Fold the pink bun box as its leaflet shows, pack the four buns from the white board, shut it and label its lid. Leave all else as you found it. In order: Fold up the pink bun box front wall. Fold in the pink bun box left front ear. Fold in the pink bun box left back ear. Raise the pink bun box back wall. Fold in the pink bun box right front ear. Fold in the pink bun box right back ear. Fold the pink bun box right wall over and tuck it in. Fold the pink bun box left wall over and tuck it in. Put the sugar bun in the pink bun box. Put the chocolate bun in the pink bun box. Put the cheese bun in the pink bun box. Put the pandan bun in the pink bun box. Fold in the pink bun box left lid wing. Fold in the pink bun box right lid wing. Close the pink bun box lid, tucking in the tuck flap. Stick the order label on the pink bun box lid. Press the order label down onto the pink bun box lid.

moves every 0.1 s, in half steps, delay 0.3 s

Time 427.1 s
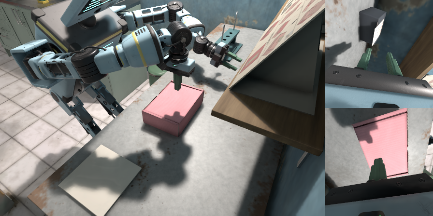C543 R511626416500600500416500554000e436589405 L589635470578522441523403493040e516604571

L514520491500500492500
L531538480497500483494
L550550467494500478500
L559542463493500476494
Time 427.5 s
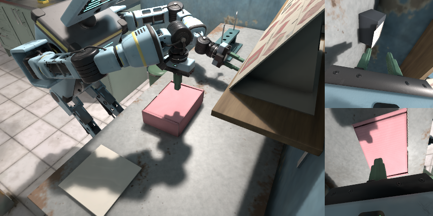C543 R511626416500600500416500554000e436589405 L590635470578522442522403494040e516605570

L556528467495500485500e503552437
L548508475497500493496
L528496485
hold
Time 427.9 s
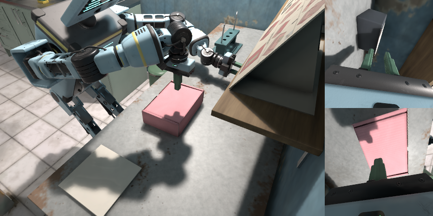C543 R511626416500600499416500554000e436589405 L601645463581508441508400497029e518620558

hold
L500500502500500500494
hold
L500500500500500500494
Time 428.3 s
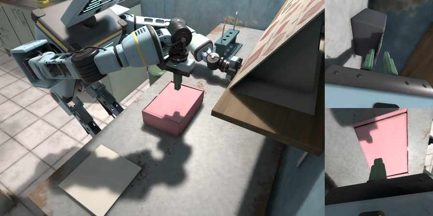C543 R511626416500600500416500554000e436589405 L606645460581506441506400498025e518621554

hold
L500500500500500500496
hold
L500500500500500500497
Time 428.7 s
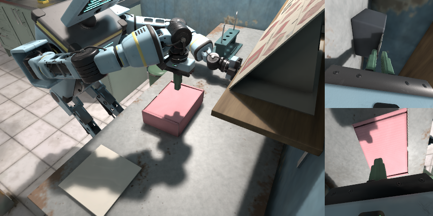C543 R511626416500600500416500554000e436589405 L606645460581506441506400498013e518621554

hold
hold
hold
hold
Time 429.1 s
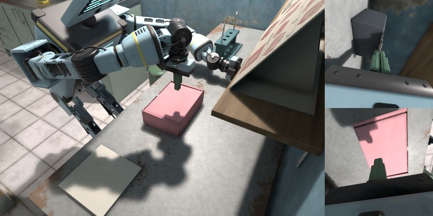C543 R511626416500600500416500554000e436589405 L606645460581506441506400498001e518621554

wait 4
L500500500500500500509
hold
hold
hold
L500500500500500500490
hold
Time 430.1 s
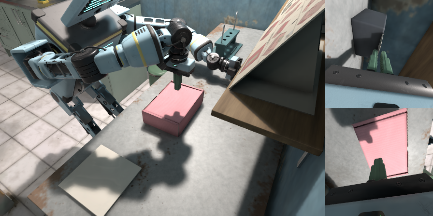C543 R511626416500600500416500554000e436589405 L606645461581506441506400498010e518621554

hold
hold
hold
hold
hold
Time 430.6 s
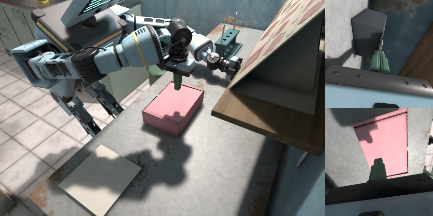C543 R511626416500600500416500554000e436589405 L606645460581506441506400498000e518621554

hold
L476492509500502500500
L450478514500504502500
L441450500502506502500
L443430472502506500500e501444513
L432444453500508500500e500450500
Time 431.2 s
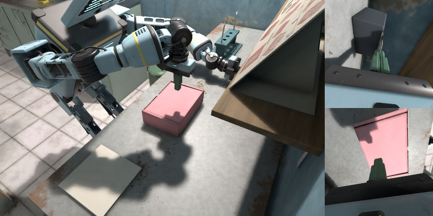C543 R511626416500600500416500554000e436589405 L601643462580506440507400498000e518619559

L416470454500508500500
L402490478502508502500
L396494499502508502500
L394496511500506500500
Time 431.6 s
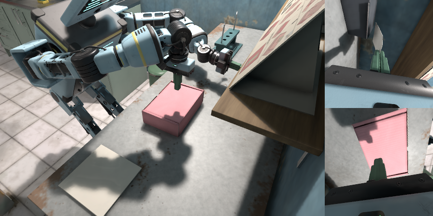C543 R511626416500600500416500554000e436589405 L585632454576507436507400498000e518609561

L393498515500506500500e494496538
L394500517500506500500e494492529
L394498517500506500500e494496527
L394496511500506500500e497496514
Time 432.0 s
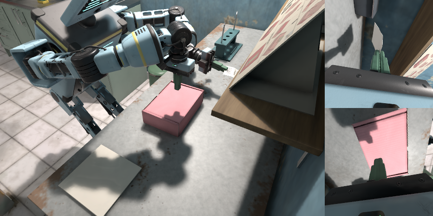C543 R511626416500600500416500554000e436589405 L562631456573508432508400496000e517608569

L393502504500506502500e500502498
L395498484500508500500e505502475
L399498467500508500500e510504451
L407502448500508500500e510504420
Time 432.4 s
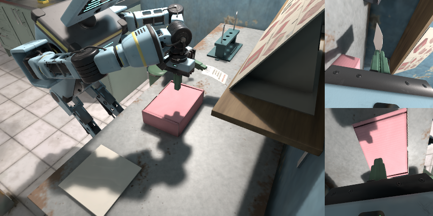C543 R511626416500600500416500554000e436589405 L539631459570509429508400496000e516607572

L416504434500506500500e510504404
L422506425502506500500e505504397
L422506423502508500500e496506393
L422508425500508500500e489512396
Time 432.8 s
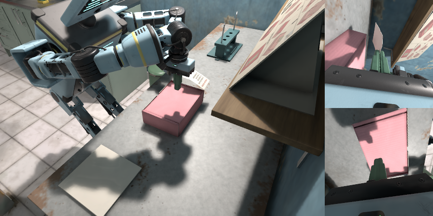C543 R511626416500600499416500554000e436589405 L518631448566509425508400496000e518608556

L423510427500506502500e482514398
L433510437500506502500e479514414
L449510453e484508438
L473506474500502500500
